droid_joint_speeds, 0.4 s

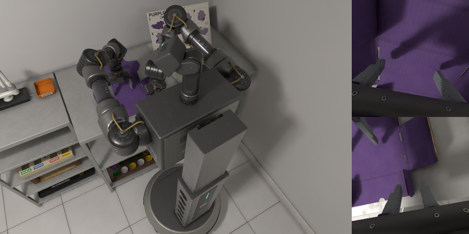R joints 113 -8 -116 128 -71 -14 47, 417 -39 84, 39 -3 -92, -7 -100 0, 36. L joints 99 -1 -124 63 -69 32 -29, 575 85 33, -19 2 -98, -7 -100 -1, 104. Torso joints 720. Base. Camera -370 346 1091, 47 -33 -82, -54 -84 3

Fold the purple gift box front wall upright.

[-0.17, -0.47, -0.51, -0.04, -0.10, -0.58, 0.57, 0.78, -0.12, -0.07, -0.08, -0.16, 0.06, 0.01, -0.05, 0.06, 0.002, 0.000, 0.000, 0.000]
